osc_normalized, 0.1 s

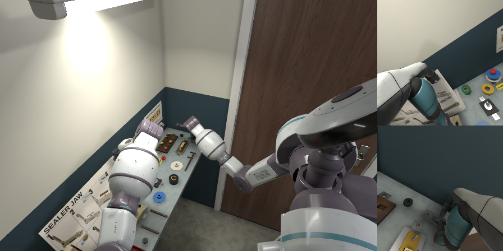R 563 -655 871, 1 0 -100, -12 -99 0, 10, tips 24 36 133, 27 76 136, 8 55 79. L 687 -96 1150, 0 0 -100, -100 0 0, 119, tips 21 13 152, 30 -130 154, 6 -130 154. Base. Camera 224 475 1884, 26 -75 -60, -94 -34 1

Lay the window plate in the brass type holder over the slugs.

[0.000, 0.001, 0.044, 0.000, 0.000, 0.000, 1.00, 0.000, 0.000, 0.000, 0.000, 0.000, 0.000, 0.000, 0.000, 0.000, 0.000, 0.000, 0.000, 0.000, 0.000, 0.000, -1.00, 0.000, 0.000, 0.000, 0.000, 0.000, 0.000, 0.000, 0.000, 0.000, 0.000, 0.000, 0.000]
